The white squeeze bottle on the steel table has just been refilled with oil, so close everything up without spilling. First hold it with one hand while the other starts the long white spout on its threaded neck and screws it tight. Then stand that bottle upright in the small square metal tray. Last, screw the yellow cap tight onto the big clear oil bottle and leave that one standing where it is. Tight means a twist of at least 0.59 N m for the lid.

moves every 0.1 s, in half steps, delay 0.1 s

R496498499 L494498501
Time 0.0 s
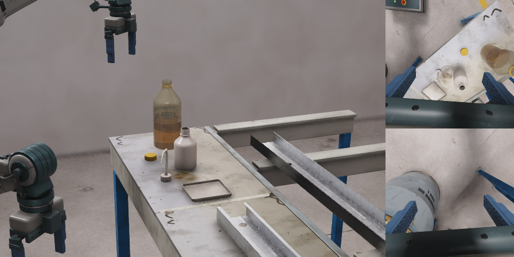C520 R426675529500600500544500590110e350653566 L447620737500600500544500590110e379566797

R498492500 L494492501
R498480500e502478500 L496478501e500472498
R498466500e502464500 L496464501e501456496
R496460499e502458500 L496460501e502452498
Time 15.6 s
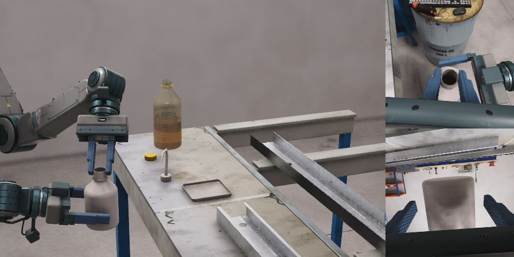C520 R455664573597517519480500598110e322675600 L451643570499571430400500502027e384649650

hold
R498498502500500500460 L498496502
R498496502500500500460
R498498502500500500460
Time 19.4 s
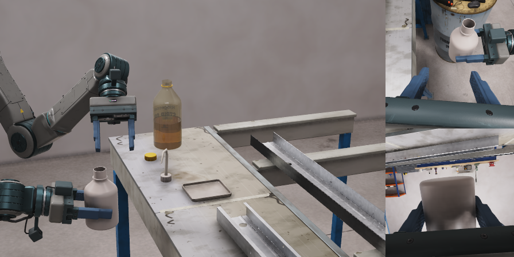C520 R455664573596518520480500598071e322675600 L457643608511570429401500485067e388662677

L515538636502480498500
L514538638502482498500
L512536637502482498500
L512538637502482498500
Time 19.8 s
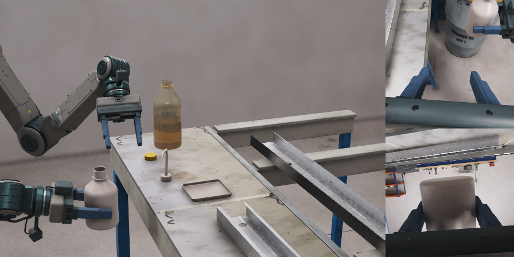C520 R455664573596518520480500598071e322675600 L459650631519570432403501474067e387669703

L510536637504480499500
L510536637504480501500
L508534637504480501500
L508536637504480499500
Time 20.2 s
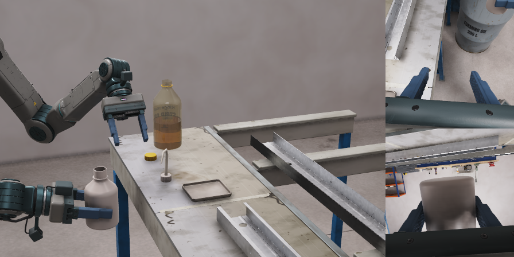C520 R456664573596518520480500598071e322675600 L462657655527572436407502463067e384667732

L508536637506478499500
L508538637506478499500
L508538637506478501500
L508542637506478501500
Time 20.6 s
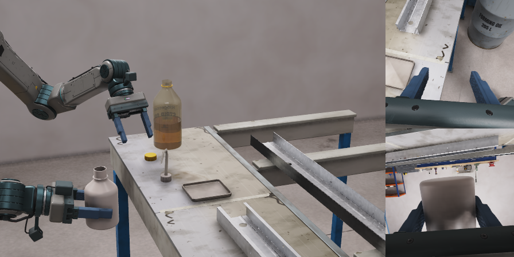C520 R456664573596518520480500598071e322675600 L464664678535574442413503451067e378657762

L511548633506478501500
L514556628504476501500
L519568614502476500500
L524584599498474500500
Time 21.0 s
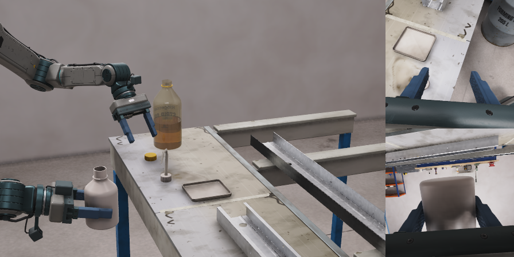C520 R455663573596518520480500598071e322675600 L467674701542575449420504440067e372641783

L532596574494474499500
L536606551490474498500
L535596530490476498500
L530576514491482496500
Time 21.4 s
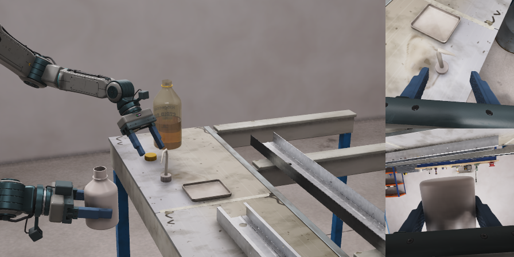C520 R456664573596518519480500598071e322675600 L473691711549573453430501428067e366646782

L520546504495488497500
L508522500
hold
hold
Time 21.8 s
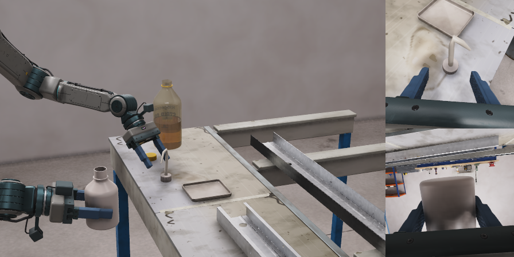C520 R456664573596518520480500598071e322675600 L476698712553571453434500425067e365651778

hold
hold
hold
hold
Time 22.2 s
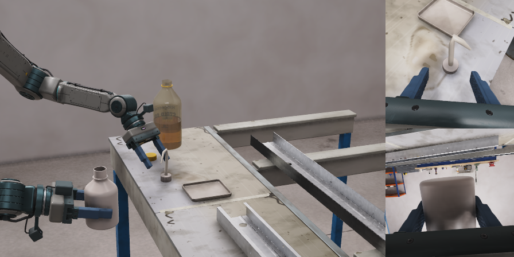C520 R456664573596518520480500598071e322675600 L476698712553571453434500425067e365651778

L496494497
hold
hold
L498496498
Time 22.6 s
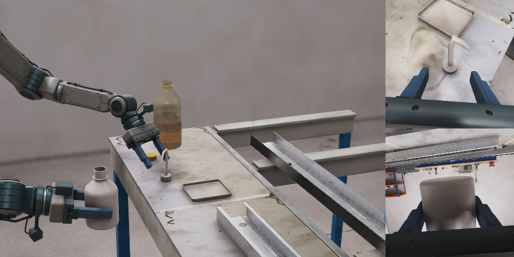C520 R456664573597518519480500598071e322675600 L475697712553571454434500425067e365651778

hold
hold
L503504495
L509514488
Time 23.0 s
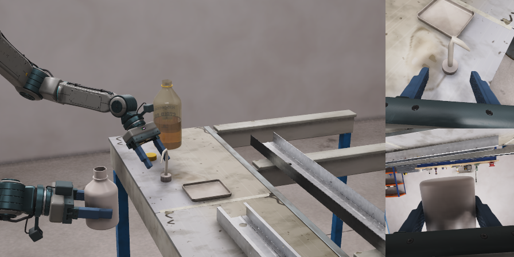C520 R456664573596518519480500598071e322675600 L476697712553571453434500425067e365651777

L517526479
L522532474
L522532474
L519528477
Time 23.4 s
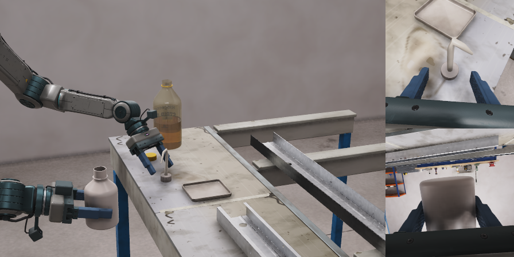C520 R456664573596518519480500598071e322675600 L480703708553571453434500425067e367658769

L514520482
L509514488
L506504493
hold
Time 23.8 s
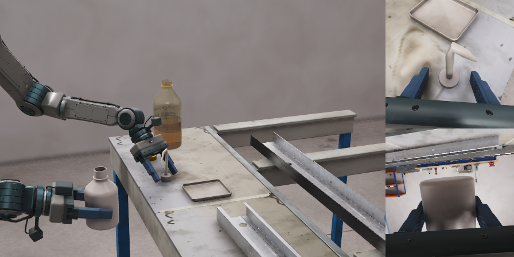C520 R456664573597518519480500598071e322675600 L482707705553571453434500425067e368661764

hold
L496496499500500500460
L496496499500500500460
L496496499500500500460
hold
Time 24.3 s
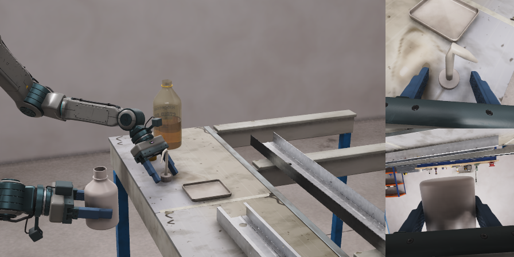C520 R456664573596518519480500598071e322675600 L482707705553571453434500425067e368661763

hold
L498496500500500500460
L498496500500500500490
L498496500500500498490
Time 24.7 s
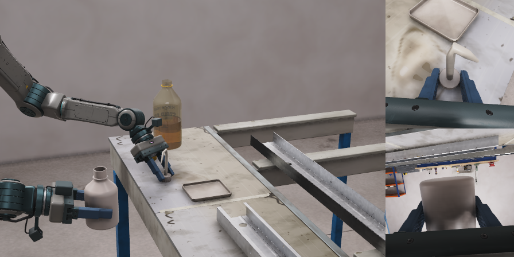C520 R456664573596518519480500598071e322675600 L482707705553571453434500425033e369661763

L498496500500500498490
hold
L496496499
hold
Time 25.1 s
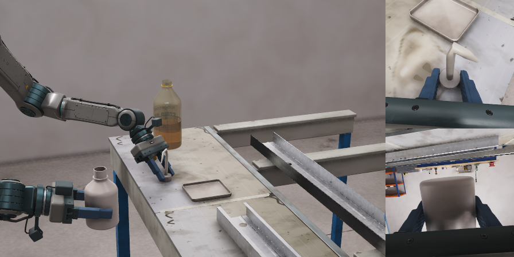C520 R456664573596518519480500598071e322675600 L482707705553571453434500425032e368661763

hold
hold
hold
L498486500
L496472497
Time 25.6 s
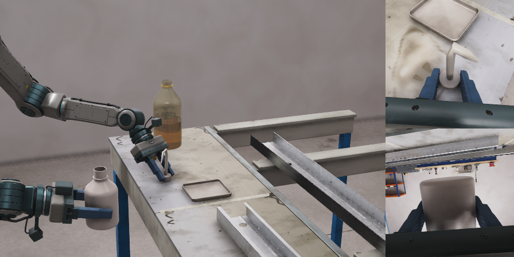C520 R456664573596518519480500598071e322675600 L482706705553571453434500425032e368661764

L493452484500504500500
L489438467500508500500
L482432437500514500500
L478432412500520500500
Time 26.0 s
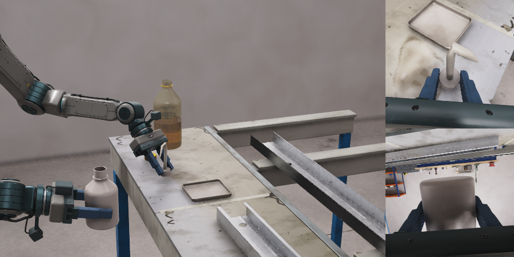C520 R456663573597518519480500598071e322675600 L481698701551571452431500427032e370660765

L474436390500524500500
L470438381500526500500
L468438379500526500500
L466438380500528500500
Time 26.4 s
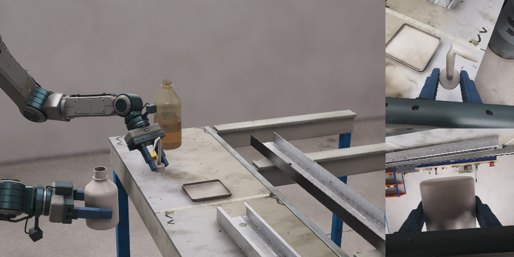C520 R456664573597518519480500598071e322675600 L477689684545571446423500437032e373663757

L464436380500528500500
L463438382500528500500
L463436382498526500500
L463436384498526500500
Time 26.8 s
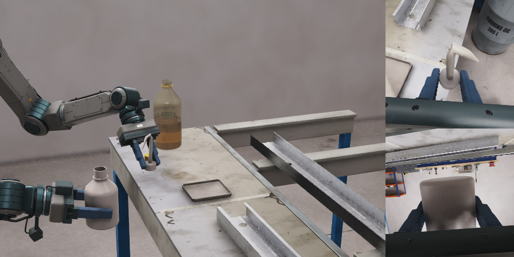C520 R456664573597518519480500598071e322675600 L471678661534571439413500452032e378670736

L461436384500526500500
L461436384500526500500
L459436383500526500500
L459434385500528500500
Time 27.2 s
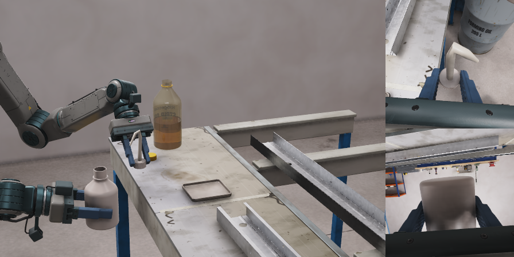C520 R456664573597518519480500598071e322675600 L465667642525571434406500465032e382672716

L459434385500528500500
L458434387500526502500
L458434387500526500500
L456434389500526500500
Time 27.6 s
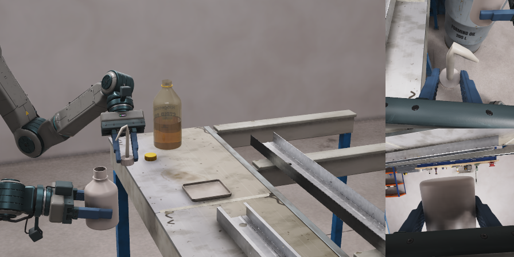C520 R456664573597518519480500598071e322675600 L459657622513571431402500481032e385669694

L456432389500526500500
L456434389500526500500
L456434389500524500500
L456436389500524500500
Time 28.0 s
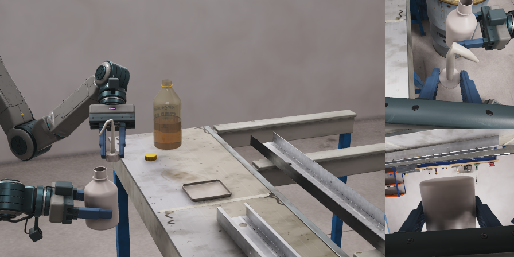C520 R456664573597518519480500598071e322675600 L452646603503571430400500496032e385662673

L459438393500524500500
L462444400500522500500
L470454420498516500500
L477466442498512500500
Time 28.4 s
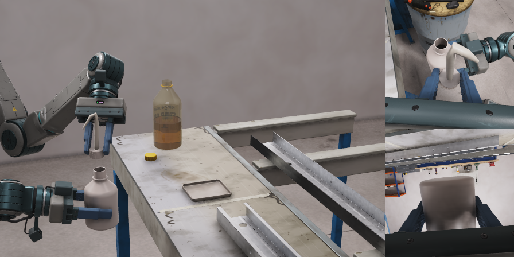C520 R455664573597517519480500598071e322675600 L445637585493571430400500509032e385653657

L486480470
hold
hold
hold
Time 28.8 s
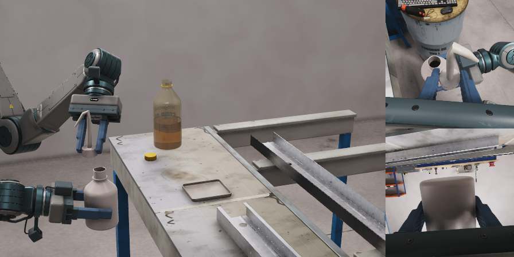C520 R455664573597517520480500598071e322675600 L444634581491571430401500512032e385651653

hold
hold
hold
hold
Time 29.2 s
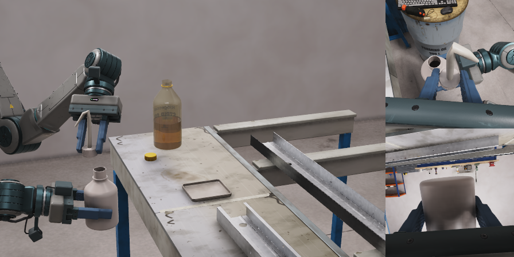C520 R455664573597517519480500598071e322675600 L444634581491571430401500512032e385651654

L497498504
hold
hold
hold
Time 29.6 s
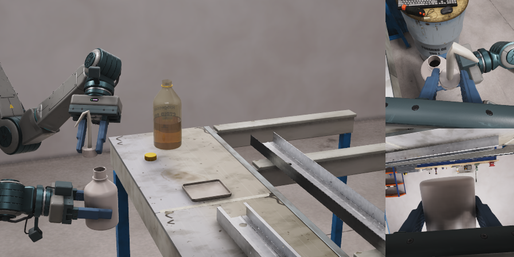C520 R455664573597517520480500598071e322675600 L444635581491571430401500512032e385651654

L504498493500498500500
L510500482500494500500
L520500465500490500500
L525502456500486498500
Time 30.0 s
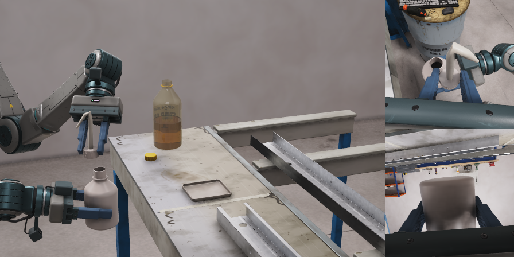C520 R455664573597517519480500598071e322675600 L446635579493571430400499509032e385650652

L528504453500486498500
L525506458500488498500
L516508473500492500500
L509508488
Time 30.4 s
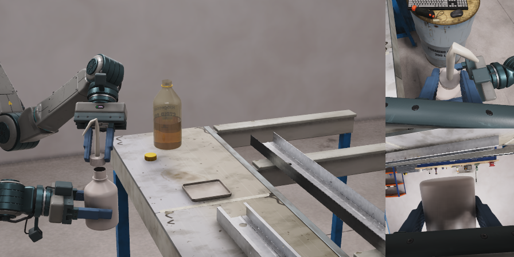C520 R455664573597517519480500598071e322675600 L450637571498571430400500502032e386646649

hold
hold
hold
hold
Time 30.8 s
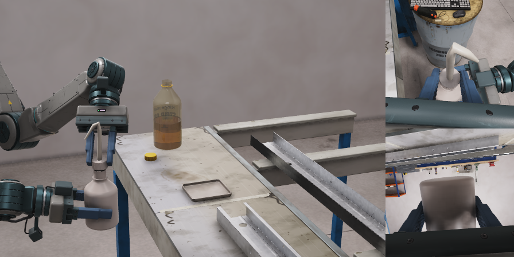C520 R455664573597517520480500598071e322675600 L451637571499571430400500501032e385646649

hold
L498500502
L495504503
L495510503
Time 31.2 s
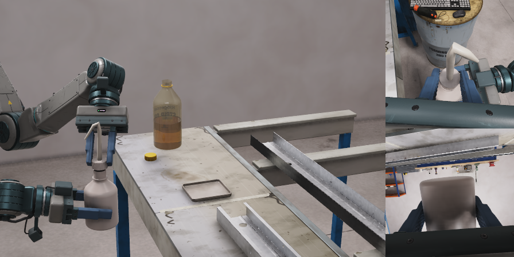C520 R455664573597517520480500598071e322675600 L451638570499571430400500502032e385646649

L495516503
L498518502
L498518502
hold
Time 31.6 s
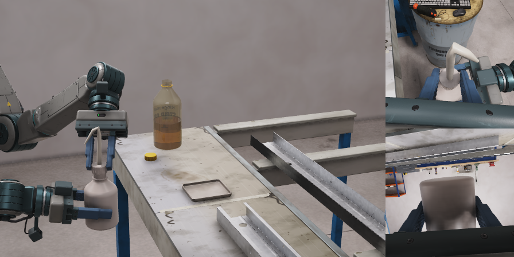C520 R455664573597517520480500598071e322675600 L451641571499571430400500501032e384648650

L498504502
hold
hold
R498494502500492500500 L497500504500508500500
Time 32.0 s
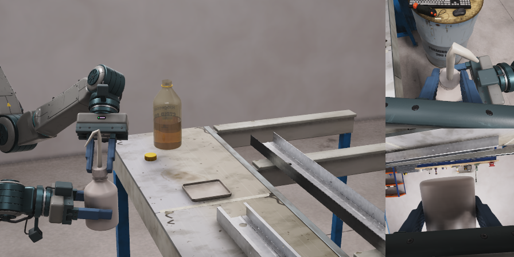C520 R455664573596518520480500598071e322675600 L451642570499571429400500501032e384648650

R497494504500482500500 L497500504500518500500
R497496505500470500500 L495500503500530500500
R499494506502462498500 L496500501500538498500
R496494507502458498500 L496500501500542498500
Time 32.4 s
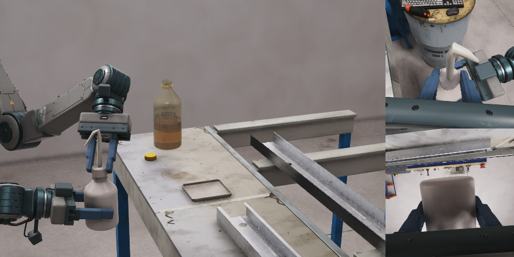C520 R455664574593518533467501594071e324674593 L450642571489570430401500515032e388646651

R496494507502456498500 L495498503502544500500
R494494509502456500500 L495498503500544500500
R492492509502456500500 L493496505500544500500
R492492509500456500500 L493496505500544500500
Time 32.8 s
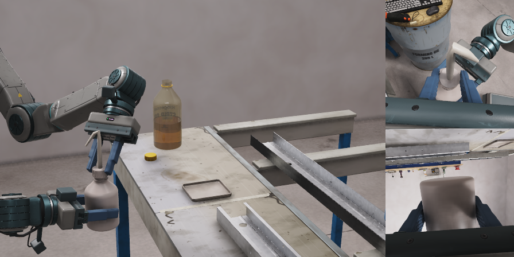C520 R455664575581518555444500583071e329670583 L450642571472571435408500540032e396639652

R492492507502456500500 L495496505500542500500
R492494507502456500500 L495498505500542500500
R492494507502456500500 L495500503502544500500
R492494507502456500500 L495500505500544500500
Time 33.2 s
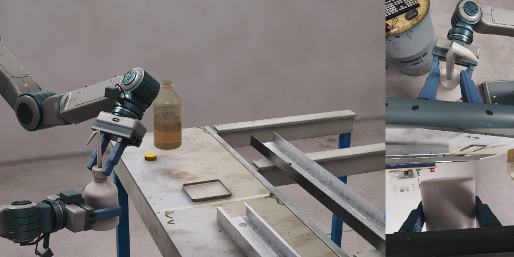C520 R454664576565518574425500566071e337663575 L450642571457571444421500562032e402630651

R493492505502458500500 L495498505500544500500
R493492505500462498500 L495498505500538500500
R493492505500470498500 L495496505500530500515
R493492505502480500500 L492498507500518500500
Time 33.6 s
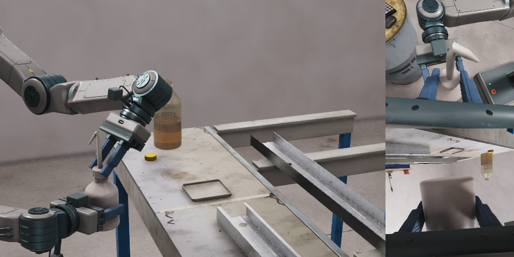C520 R453664576546518587412500547071e346653569 L450642571445571456438500578032e407618648

hold
hold
R495498503500502500500
R498498502498510500500 L498496502500492500500
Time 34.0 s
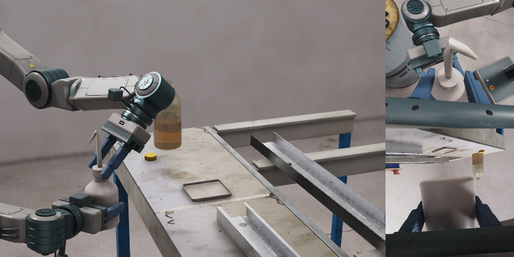C520 R453663576543517589410500543071e348651568 L449642571443571458441500580047e408616648

R500498500498518500500 L498496502500482500500
R502498498500528500500 L498496500500472500500
R502496500500536500500 L498496502500464500500
R502496500500542500500 L498494502500458500500
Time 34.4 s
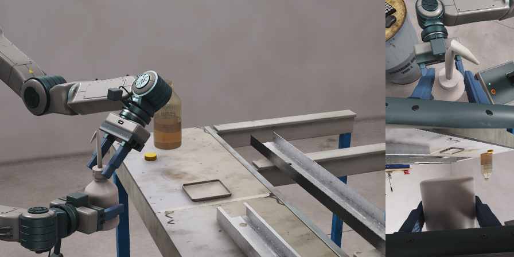C520 R454664576552518584415500553071e344655570 L450642571448571452432500574047e406621649

R502496500500544498500 L497496504500456500500
R502496498500544498500 L498496502500456500500
R503496496500544498500 L500496500500458500500
R503496495500542500500 L500496500498458500500
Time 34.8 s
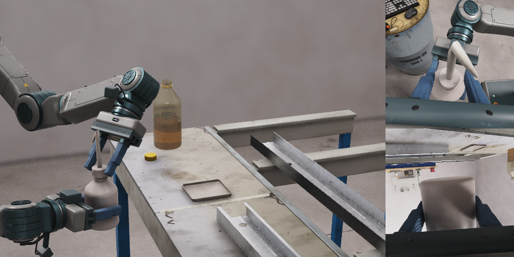C520 R454664575574518565434500575071e333667578 L450642571464571440414500551047e399635651

R503496495500542500500 L500496500498458500500
R501496496500542500500 L500498502498456500500
R501496496500544498500 L500496502500456500500
R500496498500544498500 L500496502500456500500
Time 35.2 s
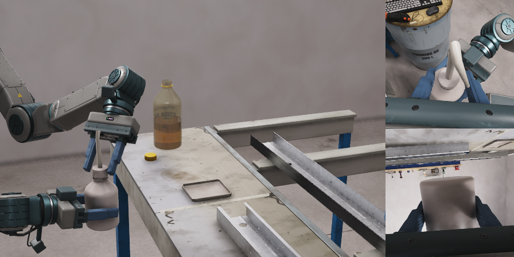C520 R455664574588518545455500589071e326672588 L450642571481571432404500528047e392643652

R499496496500542498500 L500496500500458500500
R499496496500538500500 L500498500500464500500
R499496496500532500500 L500498502500470500500
R498496498500520500500 L500498502500482500500
